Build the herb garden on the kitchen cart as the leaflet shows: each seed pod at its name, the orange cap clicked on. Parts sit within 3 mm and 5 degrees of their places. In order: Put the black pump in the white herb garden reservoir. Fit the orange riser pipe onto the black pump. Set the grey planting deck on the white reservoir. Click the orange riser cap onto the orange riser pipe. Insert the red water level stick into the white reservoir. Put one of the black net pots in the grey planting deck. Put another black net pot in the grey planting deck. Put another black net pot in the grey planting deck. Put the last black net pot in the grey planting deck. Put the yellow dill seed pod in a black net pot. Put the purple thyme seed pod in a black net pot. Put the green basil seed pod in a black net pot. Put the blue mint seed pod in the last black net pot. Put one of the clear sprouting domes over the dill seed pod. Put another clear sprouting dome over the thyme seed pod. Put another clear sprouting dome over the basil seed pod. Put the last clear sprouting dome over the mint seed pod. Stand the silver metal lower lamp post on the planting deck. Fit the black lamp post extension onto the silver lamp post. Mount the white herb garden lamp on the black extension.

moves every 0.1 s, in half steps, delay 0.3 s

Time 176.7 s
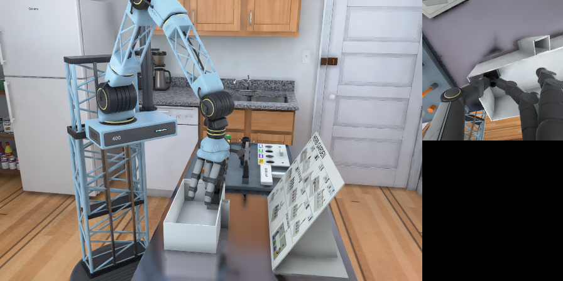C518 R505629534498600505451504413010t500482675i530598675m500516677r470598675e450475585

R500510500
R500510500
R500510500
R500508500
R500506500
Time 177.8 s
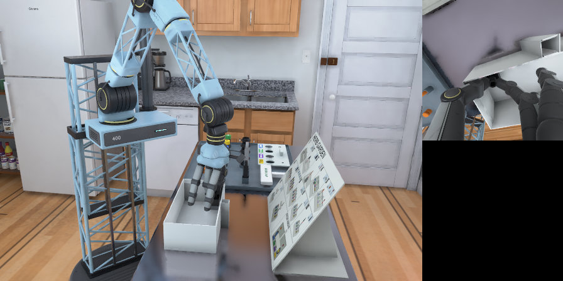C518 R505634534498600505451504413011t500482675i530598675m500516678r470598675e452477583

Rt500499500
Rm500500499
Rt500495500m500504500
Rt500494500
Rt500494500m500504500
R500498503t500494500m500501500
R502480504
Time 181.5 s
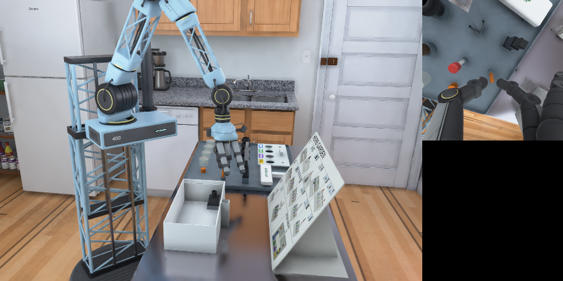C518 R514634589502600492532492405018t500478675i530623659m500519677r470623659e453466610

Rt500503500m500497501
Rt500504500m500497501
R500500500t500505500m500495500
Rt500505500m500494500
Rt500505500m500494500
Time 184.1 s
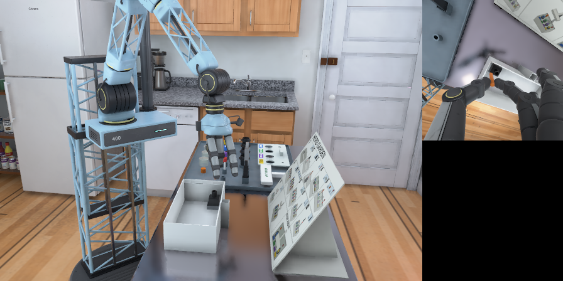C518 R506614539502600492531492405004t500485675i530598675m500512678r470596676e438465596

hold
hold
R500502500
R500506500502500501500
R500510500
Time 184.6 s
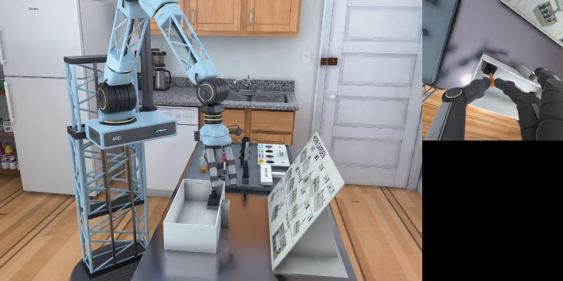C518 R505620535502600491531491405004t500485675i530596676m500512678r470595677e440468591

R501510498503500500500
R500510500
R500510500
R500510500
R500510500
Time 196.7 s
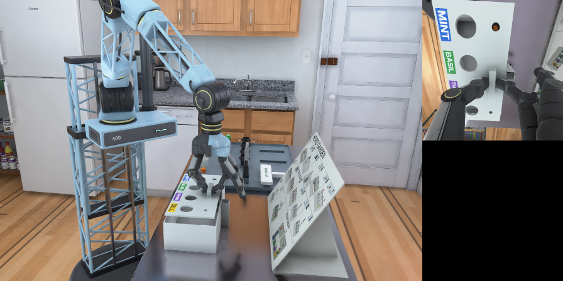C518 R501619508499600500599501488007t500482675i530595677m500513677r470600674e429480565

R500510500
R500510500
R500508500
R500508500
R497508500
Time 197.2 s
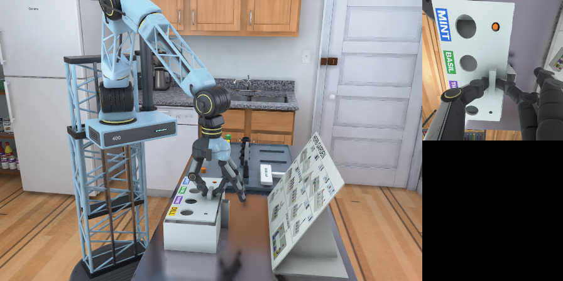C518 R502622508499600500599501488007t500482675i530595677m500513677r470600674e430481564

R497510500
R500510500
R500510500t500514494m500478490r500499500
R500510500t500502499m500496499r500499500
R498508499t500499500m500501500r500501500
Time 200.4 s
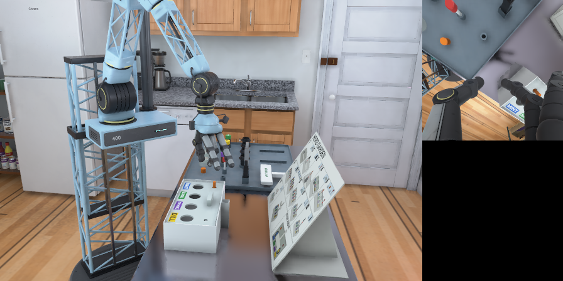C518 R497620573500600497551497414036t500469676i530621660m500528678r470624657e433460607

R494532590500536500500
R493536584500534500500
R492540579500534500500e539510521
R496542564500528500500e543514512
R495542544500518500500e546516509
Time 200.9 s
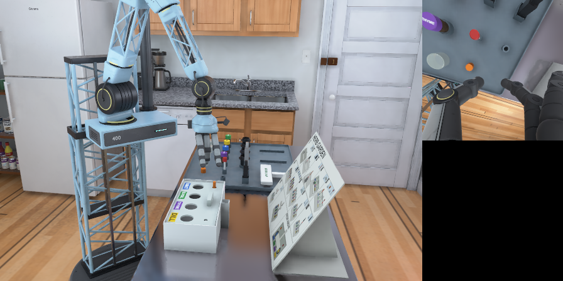C518 R495628597500600495518495402036t500469676i530621660m500528678r470624657e439459617

R498530523500508500500
hold
hold
hold
R500508500i500503497
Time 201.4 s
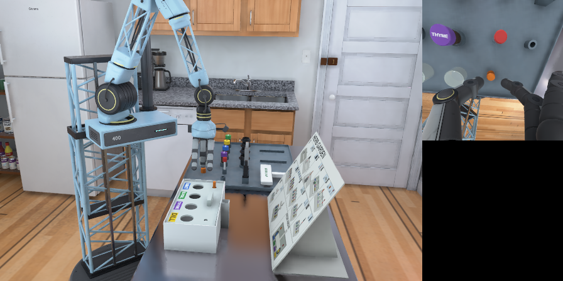C518 R494638611498600494498494400036t500469676i530621660m500528678r470624657e450462622

R502518501m500499500
R500524500t500504499i500502498m500493498r500498502
R500524500t500501500i500504496m500499500r500501500
R500520500t500502500i500504496m500497500r500499500
R499514502t500507499i500502498m500491498r500497502
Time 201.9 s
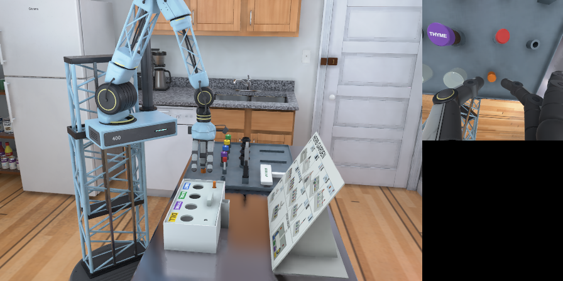C518 R494640611499600495498495400036t500469676i530621661m500528678r470624657e452463621

R500508500t500502501i500505496m500499501r500500499
R498504499t500504501m500497501
Rt500503501m500499502
Rt500505500m500496500
Rt500506500m500495500
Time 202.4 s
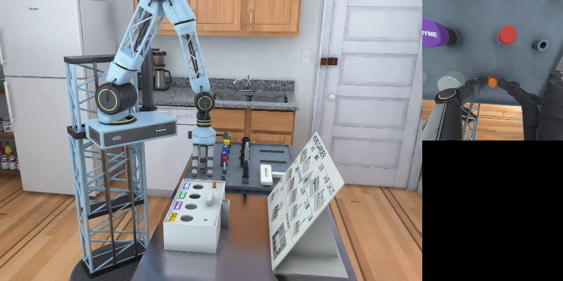C518 R494644611499600495498495400023t500474675i530619662m500520676r470618663e457466621

Rt500506500m500495500
Rt500508497i500500499m500487495r500504496
R500494500t500516493i500497503m500474488r500501499
R501488498t500518491i500493506m500471485r500496503
R500478493t500515493i500492506m500475488r500494504
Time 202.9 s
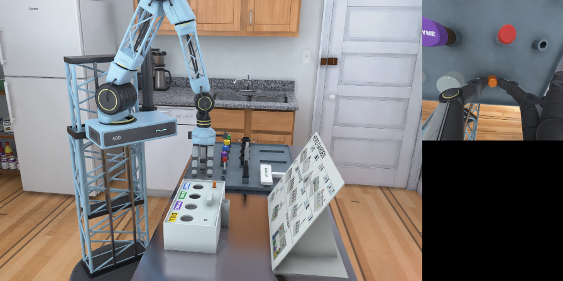C518 R494644611499600495498495400018t500478677i530623659m500520679r470619662e457466621

R501468481i500491506m500476489r500494504
R506458455t500516493i500493505m500475488r500497502
R510450428t500517493i500492505m500473487
R512450412t500518493i500492505m500472487r500503498
R514454406m500472486r500503498
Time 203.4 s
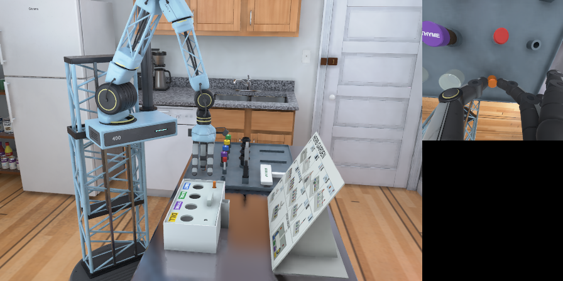C518 R494640610499600494498494400016t500479675i530613667m500518678r470608670e452463621

R515460405i500494503
R516462403i500495502
R515464402
R515466402i500495502
R515470402i500495502e489508460
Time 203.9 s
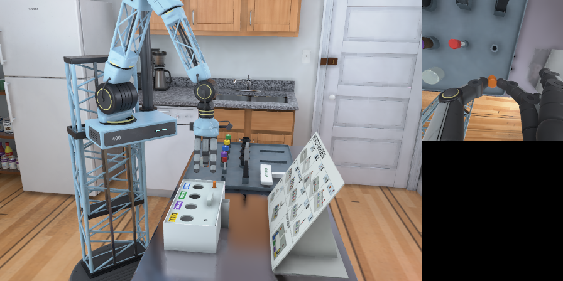C518 R497628588499600495498495400015t500479675i530603673m500518677r470605672e441460613

R514472399
R513476398
R516478400
R516484400
R515492405
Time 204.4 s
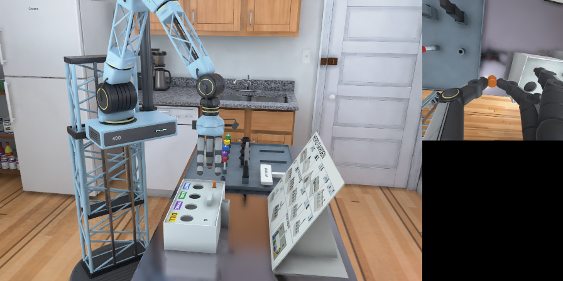C518 R501620562499600495498495400015t500479675i530595676m500518677r470605672e438462604

R510506425
R507518453
R504516478
hold
hold
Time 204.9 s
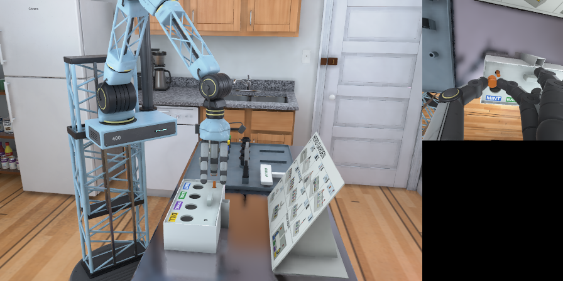C518 R505617538498600496498496400015t500479675i530595676m500518677r470605672e440467592

hold
hold
R500504500
R499508502
R499510502
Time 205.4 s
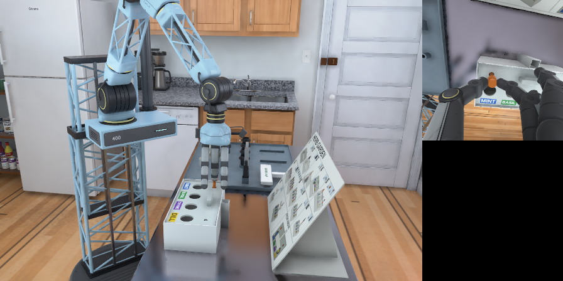C518 R505619535499600495498495400015t500479675i530595676m500518677r470605672e441468590

R500510500
R500510500
R500510500
R500508500
R500508500
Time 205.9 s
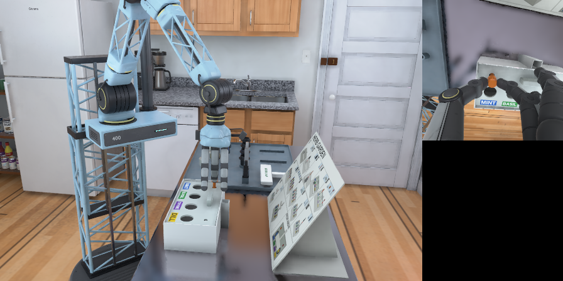C518 R505621535499600495498495400015t500479675i530595676m500518677r470605672e442469589

hold
hold
hold
R500500500
R500504500
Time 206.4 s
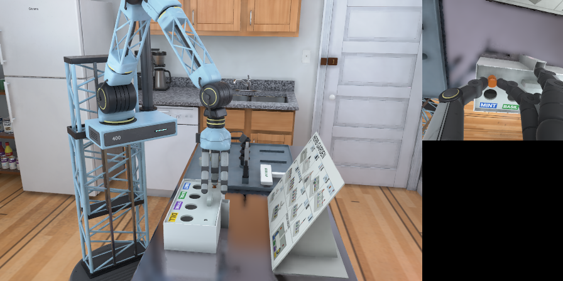C518 R505623535499600495498495400015t500479675i530595676m500518677r470605672e443470588

R500508500
R500510500
R500512500
Rt500519492m500471486
Rm500470486
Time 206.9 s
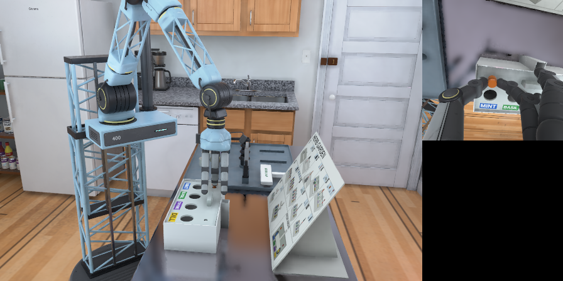C518 R505623535499600495498495400015t500479675i530595676m500517677r470605672e443470588

Rt500520491m500469485
hold
Rt500515494m500476490r500502499
R499504502t500505498m500491497r500501500
R499502502t500499500m500500501
R500502500m500501500
Rt500499500
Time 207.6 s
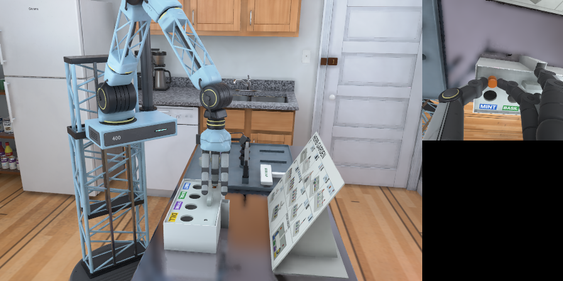C518 R505624535499600495498495400015t500479675i530595676m500518677r470606672e444470588

Rt500499500m500500499
Rt500497500m500502499
Rt500494500i500510495m500505500r500507495
Rt500494500i500517491m500507500
Rt500496501i500517491m500504501r500513490
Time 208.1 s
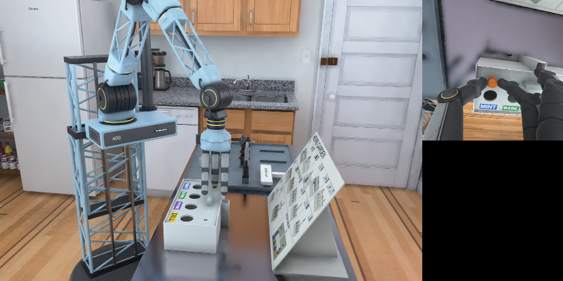C518 R505624535499600495498495400020t500477675i530595676m500520677r470605672e444470588

Rt500499501i500516489r500511492
Ri500514489
R500496500i500511491r500513489
R500476500i500508494r500509492
R500456503t500499500m500501500r500505496
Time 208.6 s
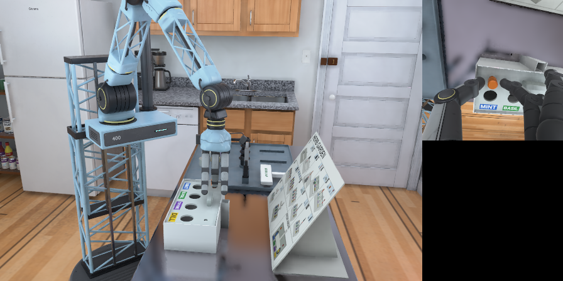C518 R505624535499600495498495400031t500471676i530613667m500526678r470612668e444470588

R501450518500504500500r500505496
R505460538500508500500
R510472567502514501500r500503497
R514482592503522500500r500503497
R515490605503526500500
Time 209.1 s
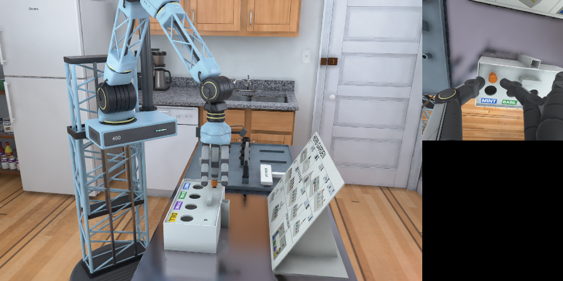C518 R505617537499600495497495400032t500471676i530625657m500526678r470621660e441467592

R515498608503526500500r500504496
R517504606503524500500
R517506606503524500500
R515510608504526501500
R515514608504526501500r500503497
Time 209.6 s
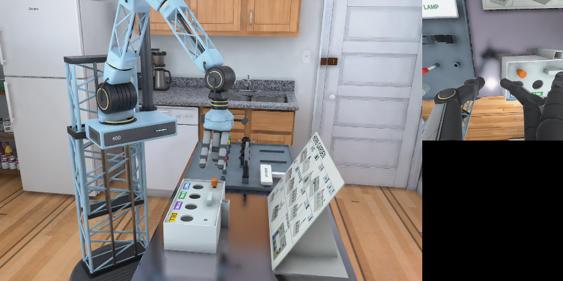C518 R509613559498600496478496403033t500471676i530625657m500527678r470622660e440462605

R517518606504526498500
R515520605504524498500
R513526601504524498500
R512532593503524500500e524506518
R511536570501518498500r500503497
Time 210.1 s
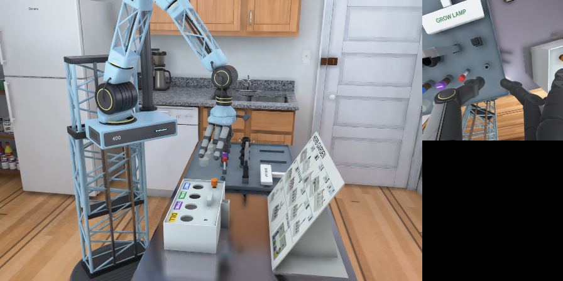C518 R513616587498600498456497410033t500471676i530625657m500527678r470621660e442460616

R507534545501510498500
R502522521
Rr500503497
hold
hold
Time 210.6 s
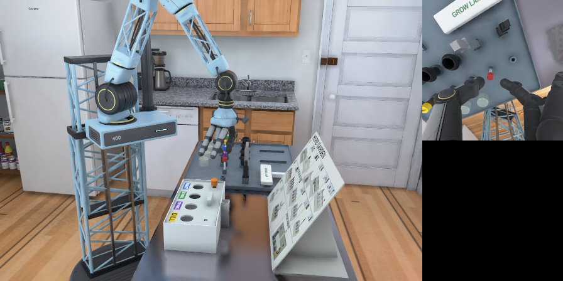C518 R516624608499600499441499420033t500471676i530625657m500527678r470620661e449462621

R501508498t500503500m500499500r500505495
R501518498t500503499m500498499
R500524500t500507498i500498502m500491498r500503497
R500526500t500501500i500500499m500498500r500506495
R500520500t500504499i500499501m500496499r500505496
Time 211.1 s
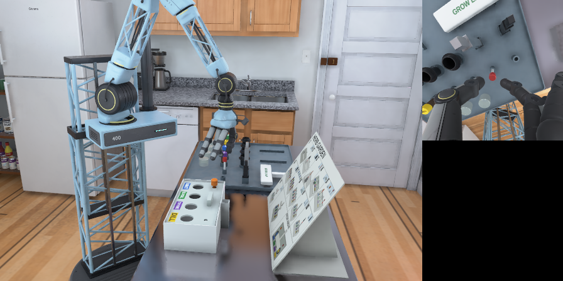C518 R516625608499600500440499420032t500471676i530625657m500527678r470619662e450462621

R498514499t500499501i500501499m500502501r500506494
R498508499t500503501m500498501r500503497
Rt500506500m500495501
R500502500t500505500m500491500
Rt500505500m500495500
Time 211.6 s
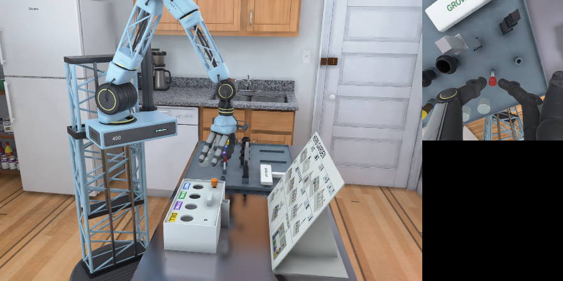C518 R517631608499600500441499420023t500476675i530622659m500522677r470623659e454465619

Rt500501500m500499500
Rt500505498i500501499m500493497r500498502
Rt500510496i500497502m500485494r500493506
Rt500513495i500493506m500480491
R500496500i500491507r500492506
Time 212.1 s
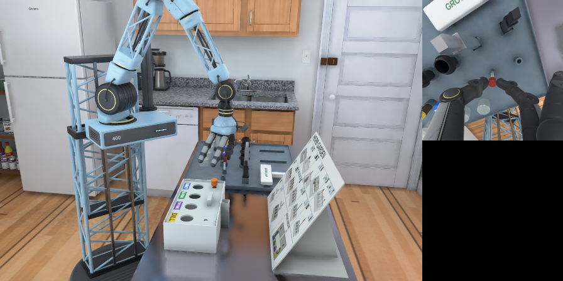C518 R517631608499600500441499420015t500479676i530622659m500518678r470624657e455465619

R500472500t500513495i500493505m500480492r500492506
R499446494i500495504r500492506
R494426471i500495503r500492505
R490422443i500495503r500492505
R489430417r500492505
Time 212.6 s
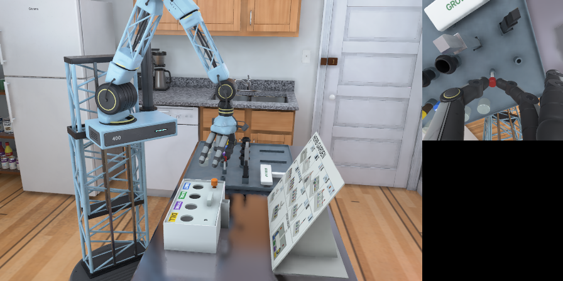C518 R517630608499600500441499420012t500481675i530612667m500516677r470615664e453464620

R488444402i500495503r500492505
R486456393i500495503r500492505
R486462391
R483468388499500502500
R484472387
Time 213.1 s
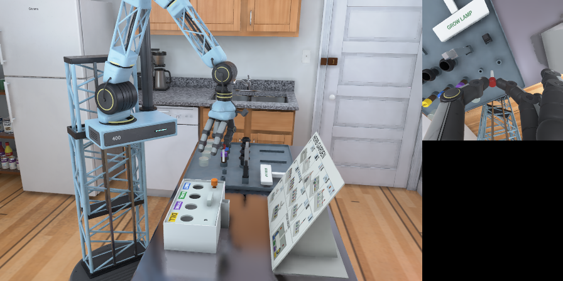C518 R514612593500600500441500420012t500481675i530606671m500516678r470604672e439458619

R485476385
R485478385
R484482387i500499500r500501499
R485484385497502500500
R485488385i500498501r500500499
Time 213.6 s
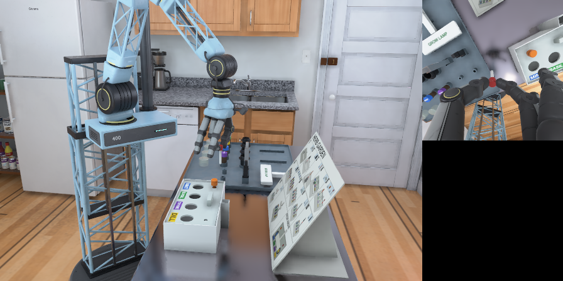C518 R510603564499600500441499419012t500481675i530602674m500516678r470598676e436459612

R485490385497500500500i500497501r500498500
R483494384e508524441
R483496384i500497501r500497501e508526439
R484498382i500497501e510530438
R484502382497500500500e513534438
